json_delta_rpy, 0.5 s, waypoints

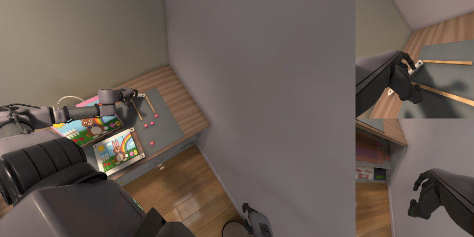R 259 -330 94, 1 0 -100, 85 52 1, 13, tips 16 27 109, 23 66 109, 5 44 74, -11 40 66, -27 38 59. L 327 533 74, -1 -5 -100, -92 -39 2, 26, tips 15 -19 109, 23 -75 110, 5 -44 74, -11 -40 66, -27 -38 59. Base. Head 41 69. Camera 202 37 828, 27 24 -93, 66 -75 0

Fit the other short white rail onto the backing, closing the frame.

{"right": {"position": {"x": 0.5, "y": 0.1, "z": 0.3}, "rotation": {"roll": 0.0, "pitch": 0.0, "yaw": 0.1}, "grip": 0.14, "thumb": {"thumb_x": 0.1, "thumb_y": -0.1, "thumb_z": 0.0}, "index": {"index_x": 0.0, "index_y": -0.1, "index_z": -0.1}, "middle": {"middle_x": 0.0, "middle_y": 0.1, "middle_z": -0.3}, "ring": {"ring_x": -0.1, "ring_y": 0.3, "ring_z": 0.1}, "little": {"little_x": -0.4, "little_y": 0.3, "little_z": 0.0}}, "left": {"position": {"x": 29.3, "y": 95.0, "z": -13.2}, "rotation": {"roll": 0.1, "pitch": 0.3, "yaw": 21.1}, "grip": 0.22, "thumb": {"thumb_x": 0.1, "thumb_y": -3.1, "thumb_z": -0.5}, "index": {"index_x": -0.1, "index_y": 4.1, "index_z": -1.2}, "middle": {"middle_x": 0.0, "middle_y": 0.6, "middle_z": -0.4}, "ring": {"ring_x": 0.0, "ring_y": 0.6, "ring_z": -0.2}, "little": {"little_x": 0.2, "little_y": 0.0, "little_z": 0.1}}, "base": {"forward": -0.1, "left": 0.0, "turn_left": 0.0}, "head": {"pan": -0.1, "tilt": 0.0}}
